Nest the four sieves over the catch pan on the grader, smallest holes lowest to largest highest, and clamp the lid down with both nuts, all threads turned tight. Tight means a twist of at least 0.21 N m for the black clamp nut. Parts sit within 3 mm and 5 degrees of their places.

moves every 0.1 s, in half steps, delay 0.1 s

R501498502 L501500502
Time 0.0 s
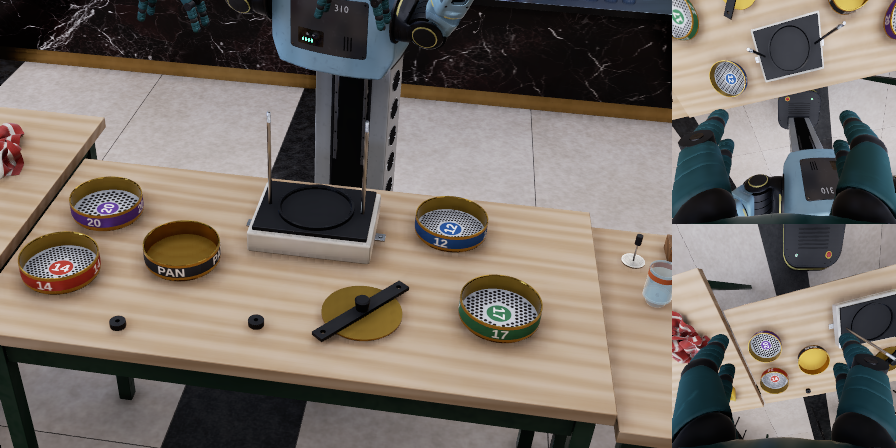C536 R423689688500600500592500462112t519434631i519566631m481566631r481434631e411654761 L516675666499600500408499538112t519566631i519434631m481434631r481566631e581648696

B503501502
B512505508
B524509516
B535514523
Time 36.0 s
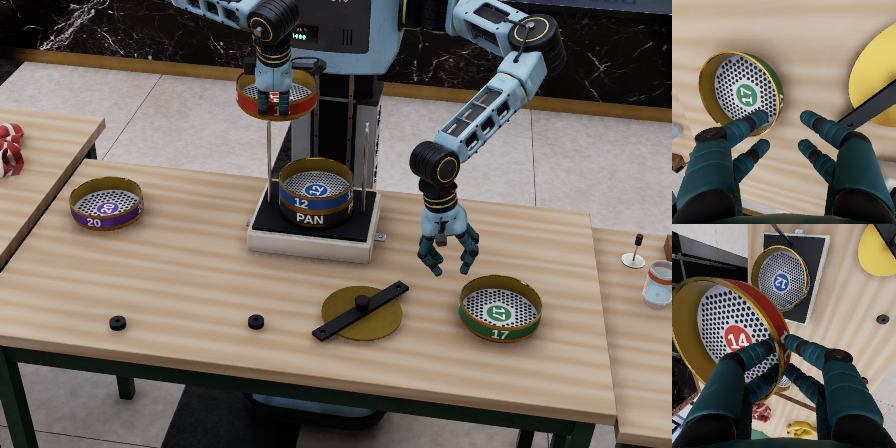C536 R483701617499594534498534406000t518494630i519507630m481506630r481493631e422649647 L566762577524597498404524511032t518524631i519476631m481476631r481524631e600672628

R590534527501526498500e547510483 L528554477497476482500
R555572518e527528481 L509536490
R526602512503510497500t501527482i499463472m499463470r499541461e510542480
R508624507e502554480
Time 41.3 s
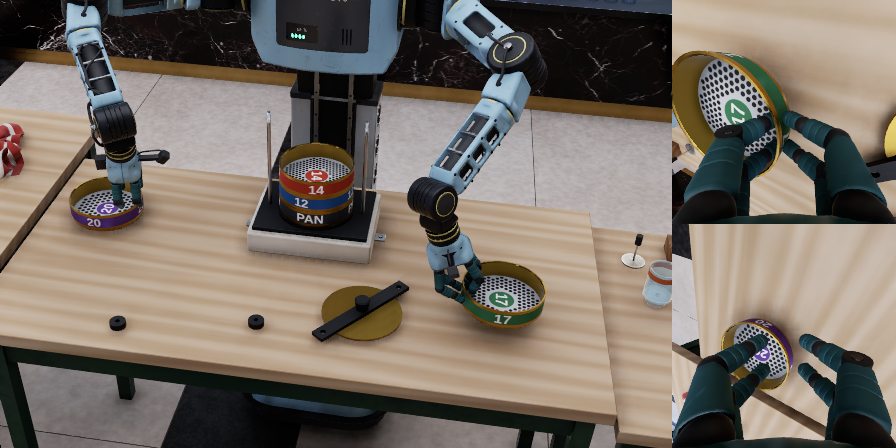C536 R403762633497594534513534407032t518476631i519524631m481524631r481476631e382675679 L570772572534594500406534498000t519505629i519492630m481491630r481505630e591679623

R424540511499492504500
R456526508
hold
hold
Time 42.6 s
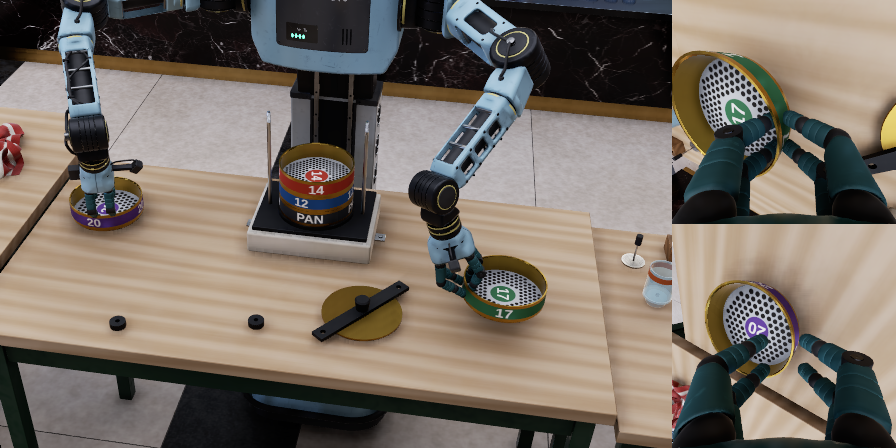C536 R388770635493594533518534408032t518476631i519524631m481524631r481476631e380679682 L571769572534594501406534498000t519505629i519492630m481491630r481505630e592677624

R501508502t500504500i500496500m500496500r500505500 L499474502501492498500
R501518502 L499448504501484498500
R503530503t500504500m500496500 L498412506499472498500
R501536502t500504500i500496500m500496500r500505500 L497386512499464498500
R501540502t500504500m500496500 L491370522501458498500
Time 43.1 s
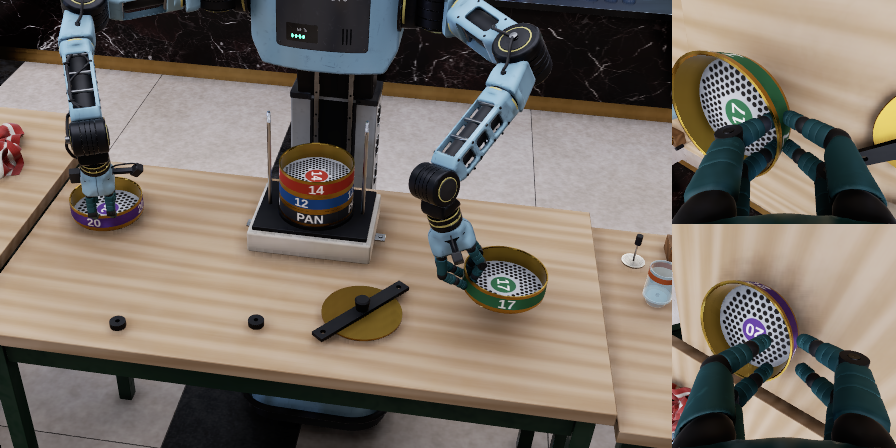C536 R388772635494594533518534408025t518480631i519520631m481520631r481480631e381680681 L570762572534594503406534491000t519505629i519492630m481491630r481505630e593674624

R501540504500500500500t500504500i500496500m500496500r500504500 L484364533501456498500
R501536502t500504500i500496500m500496500r500504500 L476368547501456496500
R501528502t500504500m500496500r500504500 L465376561501456496500
Rt500504500i500496500m500496500r500504500 L452390571503454497500e504456514
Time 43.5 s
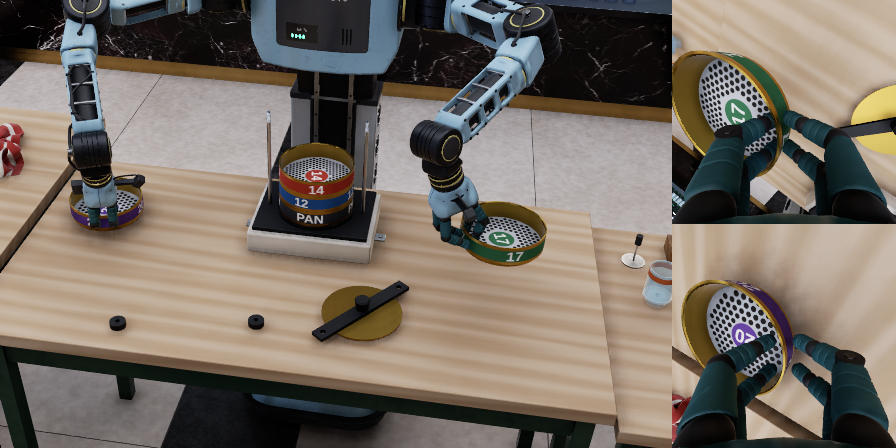C536 R388779635494594534518534408016t518485631i519516631m481516631r481485631e382683679 L568740577532594511411534469000t519505629i519492630m481492630r481505630e597666627

Rt500504500m500496500r500504500 L434402576502454499500e495458509
Rt500504500i500496500m500496500r500504500 L419414576502454499500e480462498
Rt500504500i500496500m500496500r500504500 L406422572502454499500t499478487m500540466e469468491
Rt500504500m500496500r500504500 L399430568502454499500e458468486
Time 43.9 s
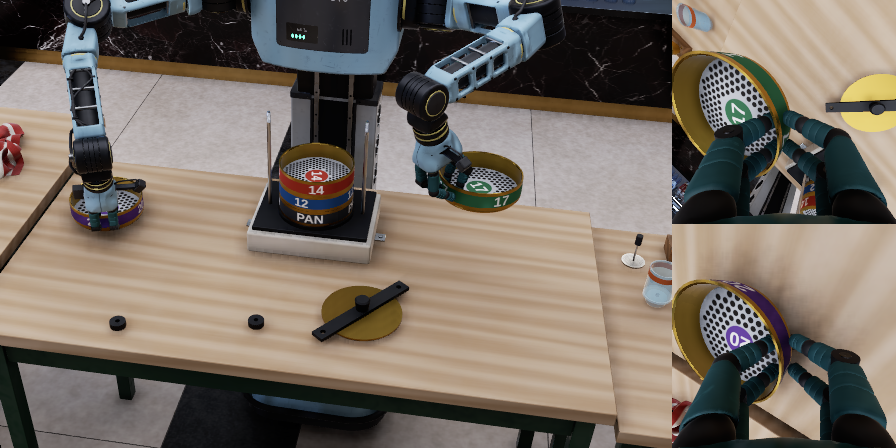C536 R388781635494594534518534408007t518489631i519513631m481511631r481489631e382684678 L558724589529594519423534447000t519505629i519492630m481492630r481505630e598659630

Rt500499500i500496500m500496500r500505500 L393434566502454499500e453468484
Rm500501500r500499500 L390438563502454499500e444466484
Ri500499501r500499500 L386442562502454499500e440468484
Rt500512495i500485493m500484492r500518491 L384444562502454499500e436470485
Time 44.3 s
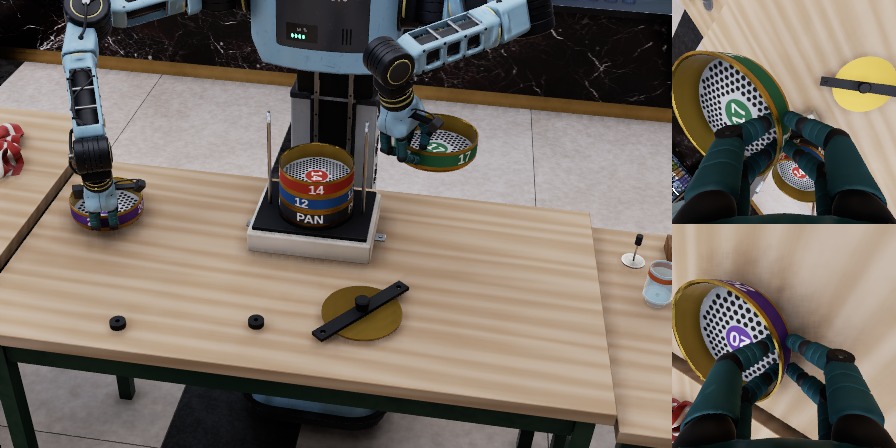C536 R388781635494594533518534408004t518490631i519509631m481509631r481491632e382684678 L540712600523594526439535429000t518505629i519493630m481492630r481505630e591654628

Rt500523488i500471481m500469481r500532479 L382448561502456501500e433472487
Ri500471480m500470481r500532479 L381450559502456501500e431472488
R501496502i500471480m500471481 L381454559502456501500e428472491
R501484502r500532478 L381466557504456501500e425476492
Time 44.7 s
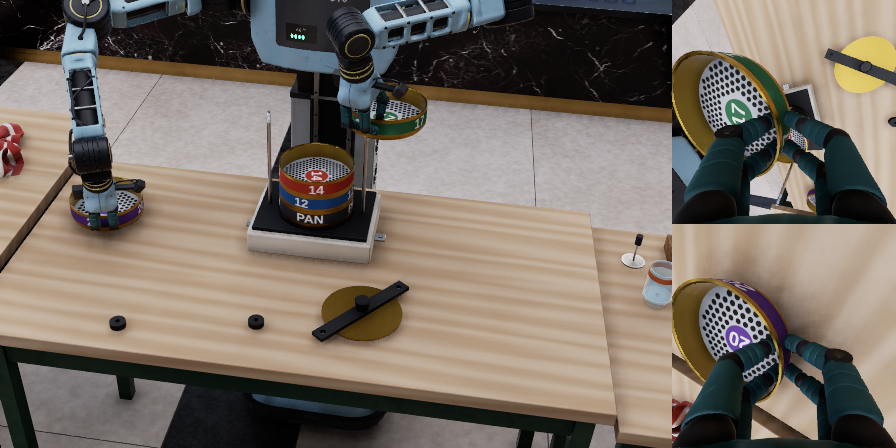C536 R388781635494594533518534408000t518493630i519507630m481506630r481493631e382684678 L520704609516594531459535415000t518505629i519493630m481492630r481505630e580648626

R501468502t501521488i500471480m500470480r500532477 L385486556504458501500
R502450501i500470479m500470479r500533476 L407518546501466502500
R502440501t500522487i500469478m500469478r500534475 L433552535501474502500
R504440501t500523486i500468476m500467476r500536473 L465590519t500478487i501539466m501540465r501463470
